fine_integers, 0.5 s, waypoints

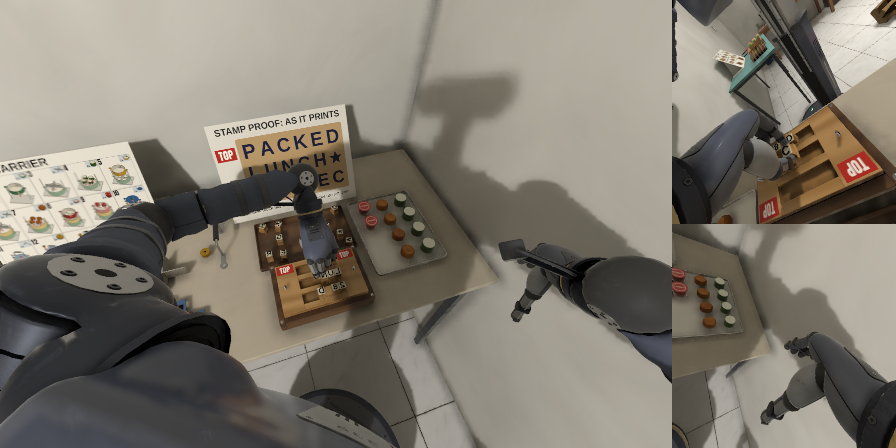R 458 -146 261, 0 0 -100, 100 0 0, 96, tips 15 -12 123, 21 106 124, 4 106 125, -13 107 122, -28 104 102. L 371 239 110, -8 -9 -99, 68 72 -12, 5, tips 15 -32 124, 16 -60 125, 7 -44 64, -10 -41 57, -22 -41 52. Base. Head 29 52. Camera 115 37 708, 53 30 -79, 49 -87 0
45802,-14629,26073,-22216,-22204,7,9600,1493,-1205,12306,2111,10566,12424,395,10633,12532,-1255,10669,12162,-2814,10436,10223,37053,23875,10964,-11497,-28743,1793,542,1532,-3181,12401,1561,-5999,12500,666,-4446,6445,-984,-4115,5746,-2172,-4096,5232,0,0,0,5135,9119

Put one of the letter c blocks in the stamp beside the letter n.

45817,-14607,26094,-22216,-22205,6,9600,1492,-1200,12307,2113,10562,12425,393,10631,12533,-1256,10666,12164,-2815,10434,10224,37023,23858,9626,-11495,-28735,1829,0,1616,-4186,12124,1696,-5021,12259,666,-4546,6245,-1077,-4286,5562,-2172,-4196,5033,-1,1,1,5135,9119
